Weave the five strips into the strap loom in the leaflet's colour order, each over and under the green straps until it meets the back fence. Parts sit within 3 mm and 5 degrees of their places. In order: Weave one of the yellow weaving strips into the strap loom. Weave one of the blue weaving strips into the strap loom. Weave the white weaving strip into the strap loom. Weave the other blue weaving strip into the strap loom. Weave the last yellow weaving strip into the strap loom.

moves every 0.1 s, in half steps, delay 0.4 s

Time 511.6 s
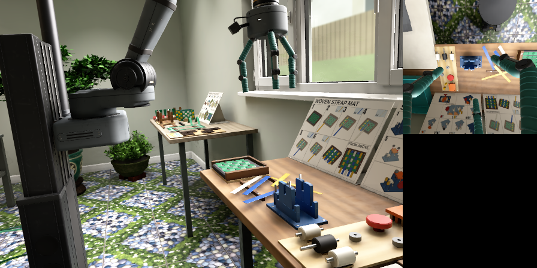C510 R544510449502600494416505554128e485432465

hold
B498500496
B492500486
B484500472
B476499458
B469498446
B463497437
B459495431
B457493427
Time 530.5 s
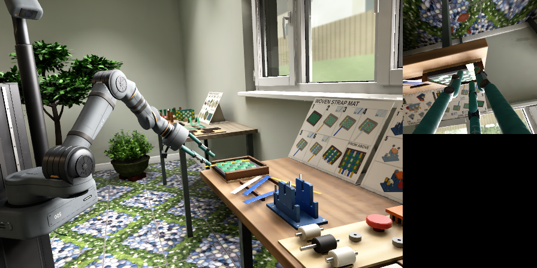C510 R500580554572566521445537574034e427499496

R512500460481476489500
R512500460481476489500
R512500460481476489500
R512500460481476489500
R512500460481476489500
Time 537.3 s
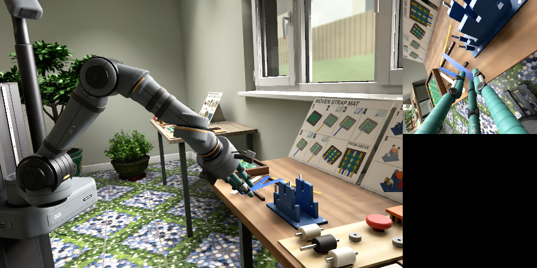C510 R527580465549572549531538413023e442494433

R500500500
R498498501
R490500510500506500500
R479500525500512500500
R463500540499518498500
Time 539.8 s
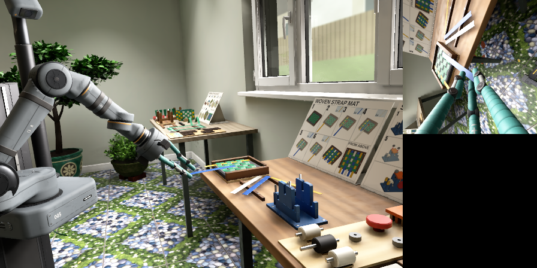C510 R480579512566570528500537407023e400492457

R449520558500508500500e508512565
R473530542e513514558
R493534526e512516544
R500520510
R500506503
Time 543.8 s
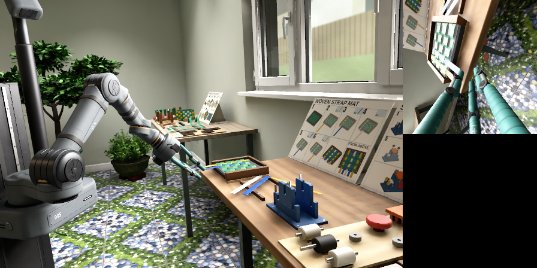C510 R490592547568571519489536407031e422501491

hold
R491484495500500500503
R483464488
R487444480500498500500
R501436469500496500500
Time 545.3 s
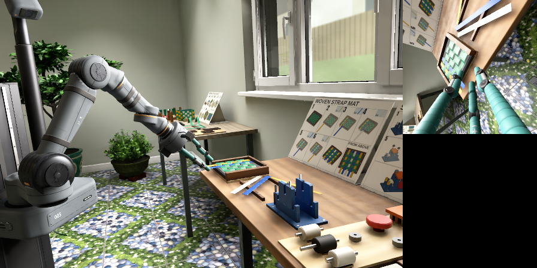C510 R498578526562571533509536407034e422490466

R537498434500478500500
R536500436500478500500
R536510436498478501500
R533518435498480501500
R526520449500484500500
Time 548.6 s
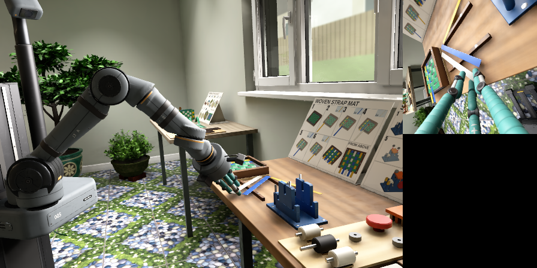C510 R520590491542572555547535419023e444500442

R494462502502508499500
R489484506502512499500
R491498505
R497500502
hold
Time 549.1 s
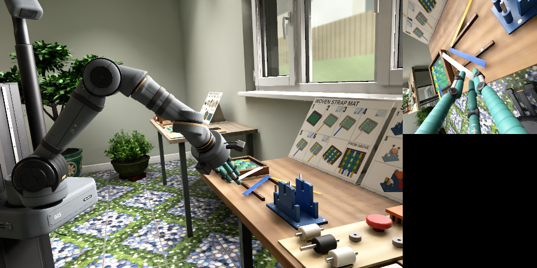C510 R520579489543571555545535418023e440495441

hold
R494500505500506500500
R486500511500514500500
R472500520499522498500
R460500527499526498500
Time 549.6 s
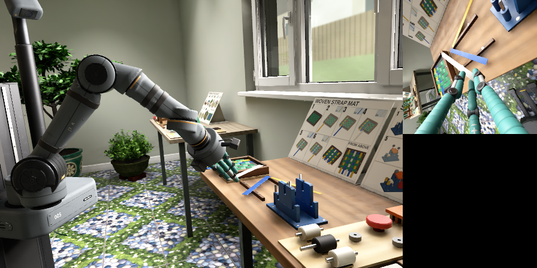C510 R519578490546571553542536417023e437493441

R449502533500526500500
R442502536500522500500
R436504541500518500500
R429504546501516502500
R426502549501514502500
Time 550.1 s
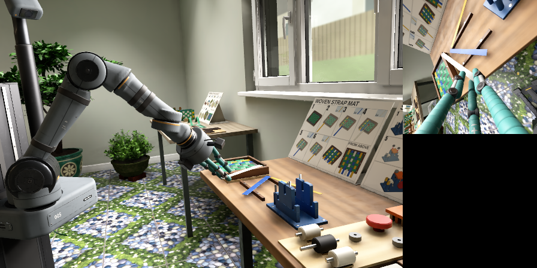C510 R512578494555571544527535410023e429490445

R426502552501514502500
R426502552500512500500
R424504553500512500500e446504535
R425502550502512499500e468492533
R428502550500514500500e486484534
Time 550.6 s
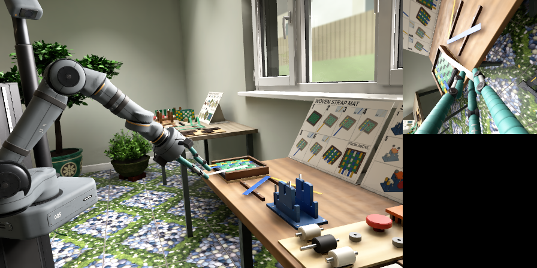C510 R494579505562571534510536407023e412492450

R429502549500514500500e497484538
R428506547498514501500e502488544
R435512547500512500500e504498550
R445520544500512500500e502508554
R469530535e507514551
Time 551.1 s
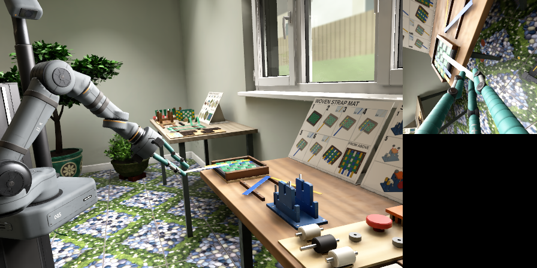C510 R474579519566570526498536407023e400492459

R489532524e512514541
R499522511
hold
hold
hold
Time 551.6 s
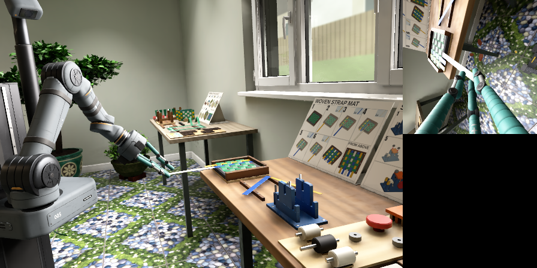C510 R460584530568570520489536407023e400492472

R514498504500502500500
R526496507e522498511
R536498510e531498516
R539500510500500497500e528498516
R540500512e528500516
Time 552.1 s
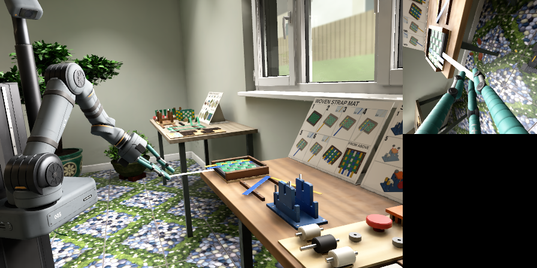C510 R461586531568570520490536407023e401493475

R543498512e528504516
R551498516
R559500517500500500500
R562500517
R561500518
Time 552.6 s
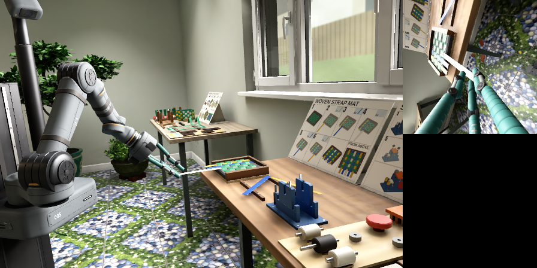C510 R471586533569570519489536407023e409493478

R561498518
R559498517
R552498514
R543498512502500499510
R525500506502500499508
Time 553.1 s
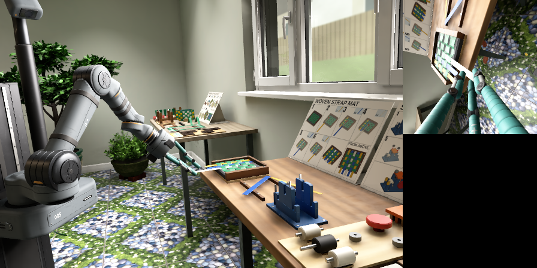C510 R487586538569570519489536407023e418495483

hold
hold
R496498498
R485502497
R469506494498500501500
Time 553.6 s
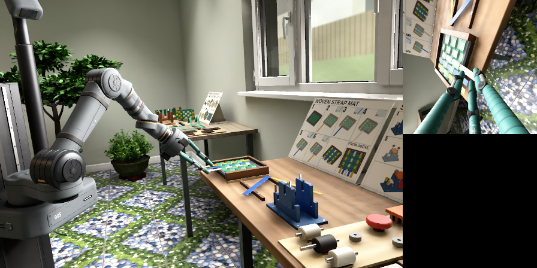C510 R498586541569570519489536408031e425498486

R454514488
R449520484
R460524488501500502500
R478526495
R503518500
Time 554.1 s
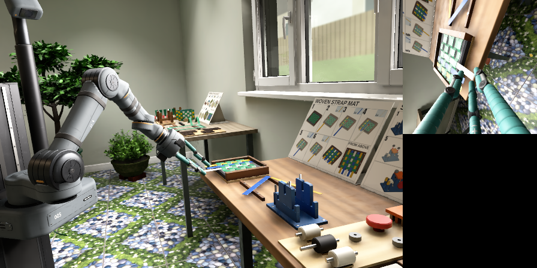C510 R493586540569570519489536407031e423497485

R522506505
R530500509
R529500507
R522500505
R515500503
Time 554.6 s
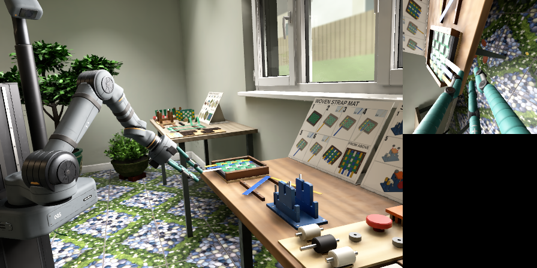C510 R487592538568570519489536408031e419499485

R507500502
hold
hold
R491482495500500500503
R483462488500500500503
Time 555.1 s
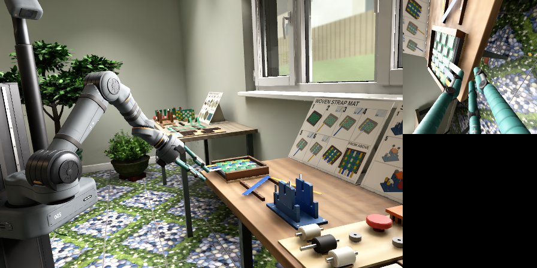C510 R493592540568571519489536408031e424500486

R488444479500496500500
R502438468498494501500
R524456453498488501500
R539480446500480500500
R547496437500476500500
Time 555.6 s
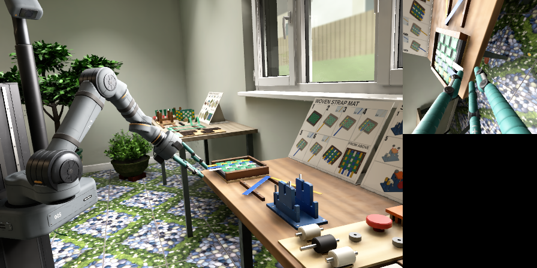C510 R491586538568570520489537408034e422497484

R547498437500476500500
R544500439500476500500
R545500438500474500500
R546500435500474500500
R547500437500476500500
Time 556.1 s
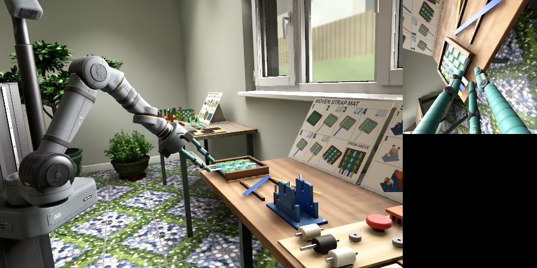C510 R499578524564571530504536407034e422490468

R545500438500476500500
R545500438501476502500
R545500438502476499500
R547502440502474499500
R545508438500476500500
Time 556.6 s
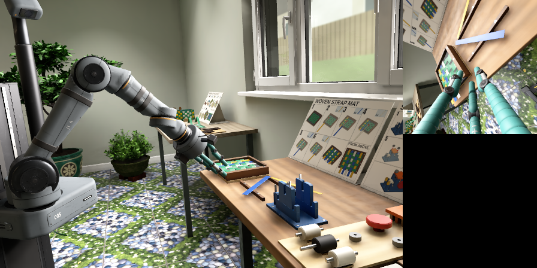C510 R512578508555571544526536410034e428492453

R542516441500478500500
R531522455500484500500
R521522465502490499500
R510512484
hold
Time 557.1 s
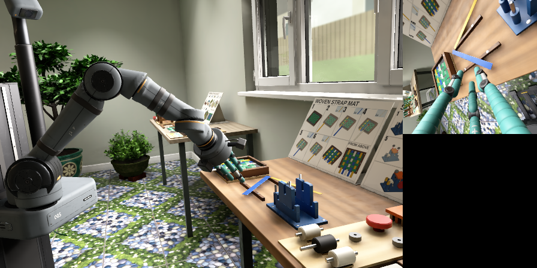C510 R524579491544571556546536419034e440497442

R500498500499500498500
R500500500
hold
hold
hold
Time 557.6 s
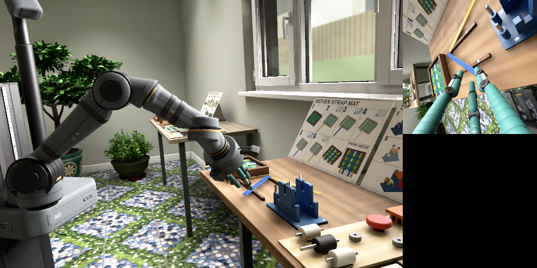C510 R528583485540570559552536422034e447503437

R500500503
hold
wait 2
R502514503
R505528506
R506534508
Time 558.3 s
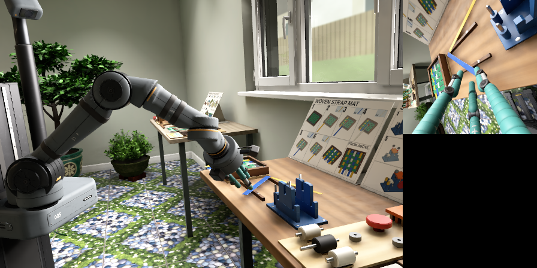C510 R528583485540570559552536422035e447503437

R507528505
R502518503
R501508502
R501504502
hold
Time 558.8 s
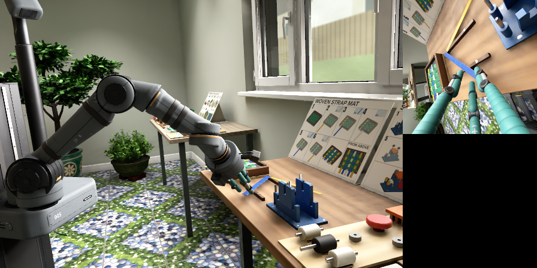C510 R529588486540570559552536422034e449505438

hold
R501502502500500500490
R501502502500500500490
R501502502500500500487
R500500500
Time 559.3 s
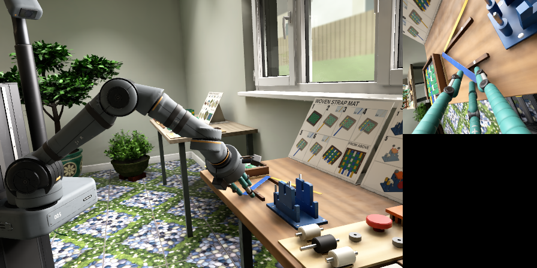C510 R529590486540570559552536422035e450507438

hold
hold
hold
hold
hold
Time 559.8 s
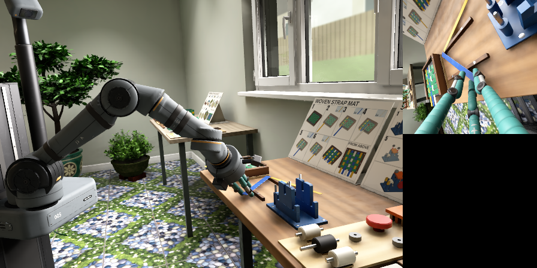C510 R529590487540570559552536422023e450507438

R500482500
R500462500
R496448501500502500500
R495446504500506500500
R492460506500508500500
R489482506500508500500
R493496503500506500500
hold
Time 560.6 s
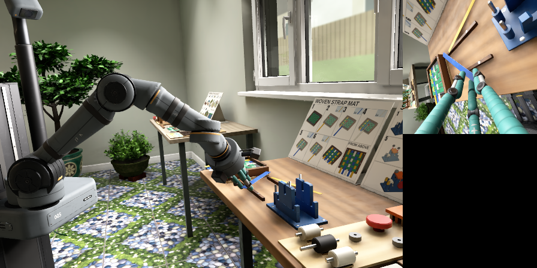C510 R529583487541570559551536422023e448503438

R500500500
hold
hold
R494500505500506500500
R483500511500514500500
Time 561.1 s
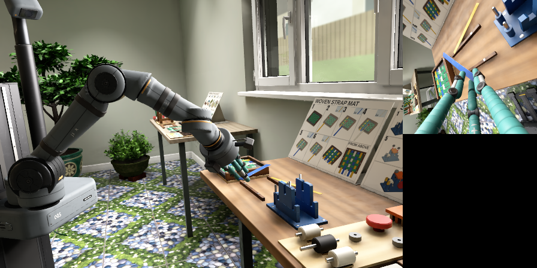C510 R527578488544570556547536419023e443498439

R468500518502522499500
R456500522502528499500
R446502525500528500500
R437502530498524501500
R431504535498522501500
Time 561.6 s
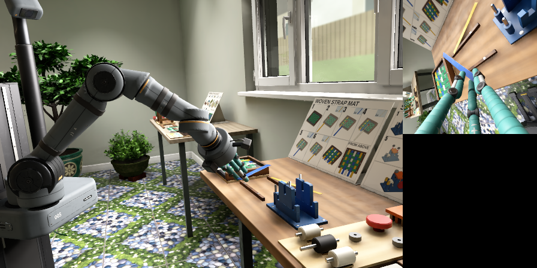C510 R526578489547570554542536417023e441497440

R426502539500520500500
R420504541500516500500
R418504545501512502500
R418502545501512502500
R418504545500514500500e437498533
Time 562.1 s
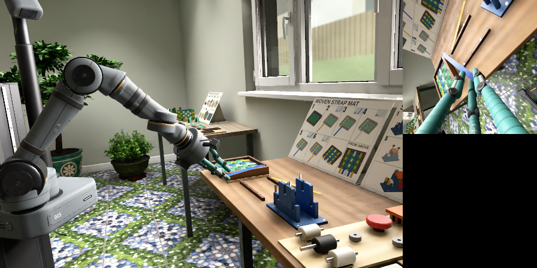C510 R511578496559569541521536409023e424493446

R417504546500514500500e449490533
R418502545500514500500e470480529
R418504542498514501500e488476530
R421506542498516501500e498480535
R427512543498514501500e504488543
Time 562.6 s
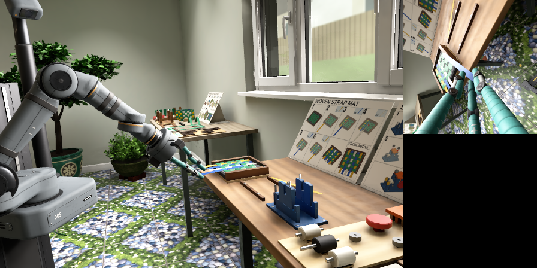C510 R489579507565569532507536407023e404494453

R437520540498512501500e506498549
R464530532498508501500e512508550
R488536523e515516544
R497524512e510510525
Re503504507
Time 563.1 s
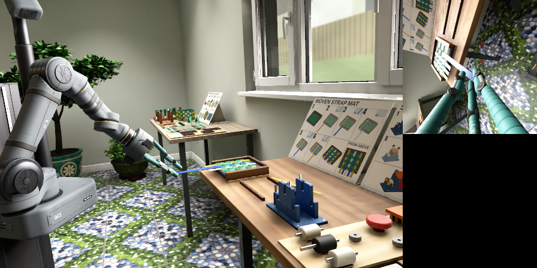C510 R467580518569569523494536407023e399489462

R498500501
hold
R504500502502500499500
R512498503
R522498505503500500500e518498503
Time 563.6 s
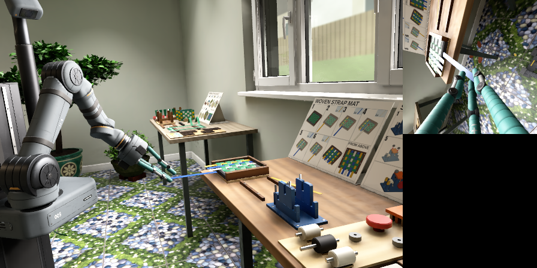C510 R463586523569569519490536407023e401491471

R530500509e526500510
R537500511e528500513
R542498510e532502515
R546498512
R551500516
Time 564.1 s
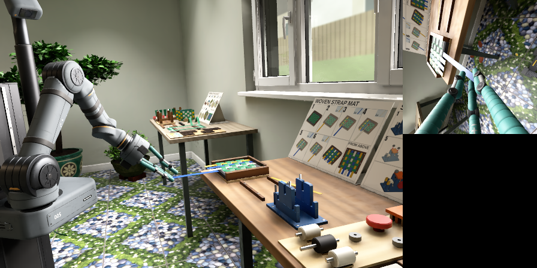C510 R465586524569569520490537408023e403492471

R557500516
R562498517
R562498517
R562498517
R559500517500500497500
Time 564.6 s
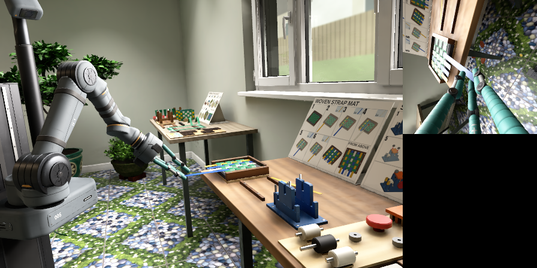C510 R477586528569570520490537408023e411492475

R552500514
R543500512502500499510
R523498507502500499508
hold
R498498501
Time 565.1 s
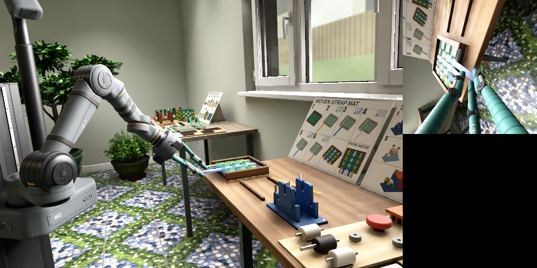C510 R494586532569569520490537408023e421496479

R497498500
R488502497498500501500
R471506493
R456514489500500503500
R449520484
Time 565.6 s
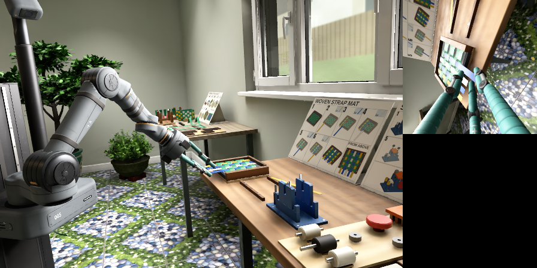C510 R499586534570569520490537408031e425497480

R459524487500502503500
R477524493
R503516500
R522506505
R530500509
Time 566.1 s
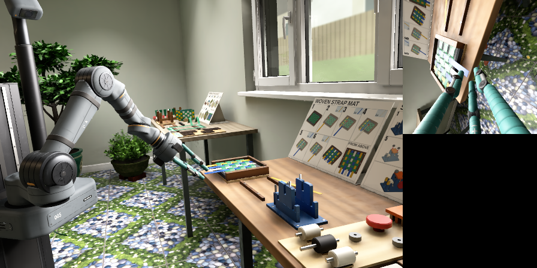C510 R491588531569570520490537408031e420496479

R529500510
R523500507
R515500503
hold
R501498502500498500500
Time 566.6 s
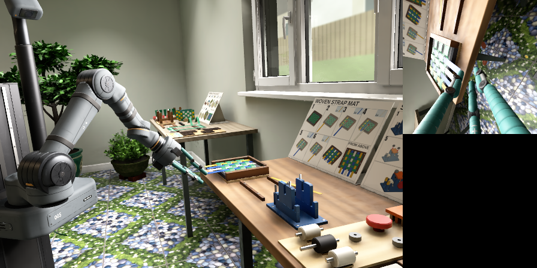C510 R492592532568570519489536408031e422498481

hold
hold
hold
hold
R491484495500500500506
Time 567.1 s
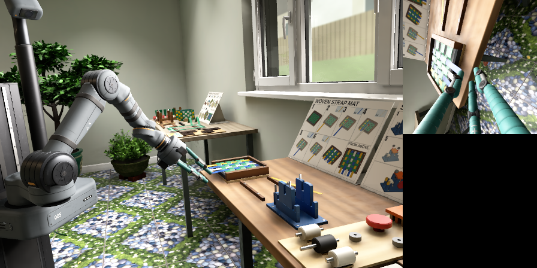C510 R495592533568571520489536407031e424499481

R483464488500502500500
R485442481498504501500
R498436478498508501500
R513456474498520504500
R520482474496530508500
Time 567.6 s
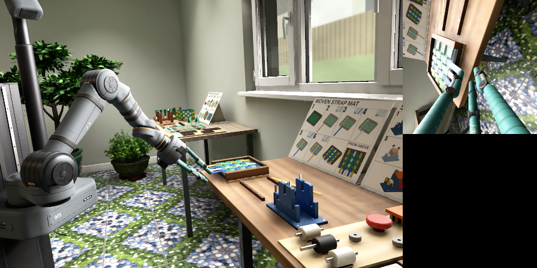C510 R495590532568571520489536407032e423498480

R522496477496536508500
R522500477495538507500
R524500476495538507500
R524500476496536508500
R524502476499536508500
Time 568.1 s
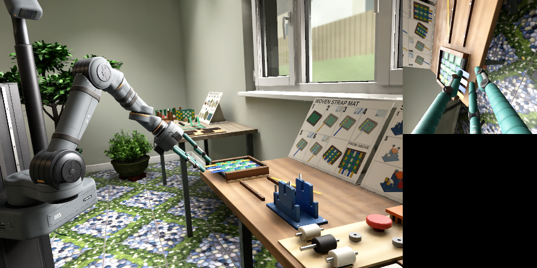C510 R495578526568573510476535409037e422490477

R524500476498536507500
R524500476498536507500
R522500477501536507500
R524500476501536507500
R524500476501536507500
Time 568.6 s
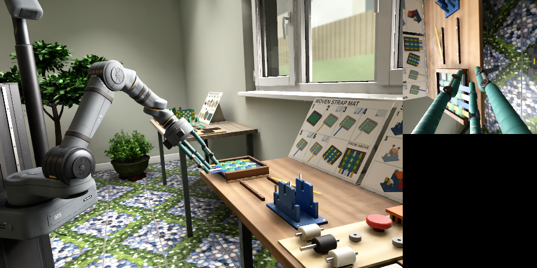C510 R501578520560578486444529423037e429493487

R524502476501536507500
R524500476501536507500
R523500474501536507500
R522502477502534506500
R518502481501526504500
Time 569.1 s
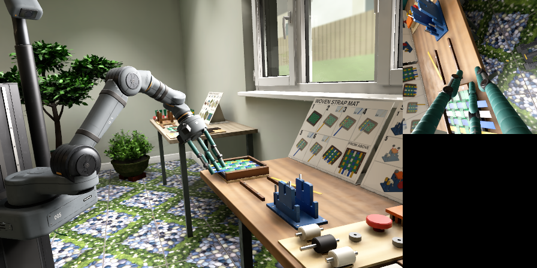C510 R508578513545583467419523446037e439498495

R512500486500518503500
R507500492500510500500
R503500498
hold
hold
